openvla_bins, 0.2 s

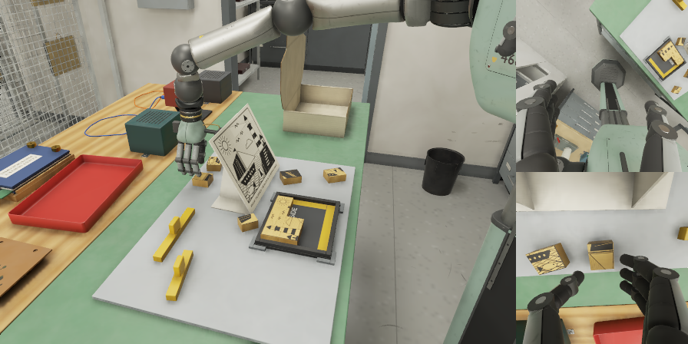R -182 -21 1089, 0 86 51, -27 49 -83, 53, tips 0 -36 145, 23 35 146, 0 35 147, -23 35 147. L 305 -108 346, 1 86 52, -38 -47 79, 126, tips 0 76 145, 23 -74 147, 0 -74 147, -23 -74 147. Base. Camera 611, -1 -86 -52

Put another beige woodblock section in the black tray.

136 138 131 128 128 128 109 128 128 128 128 128 128 128 128 128 128 128 128 128 128 128 128 128 128 255 128 128 128 128 128 128 128 128 128 128 128 128 128 128 128
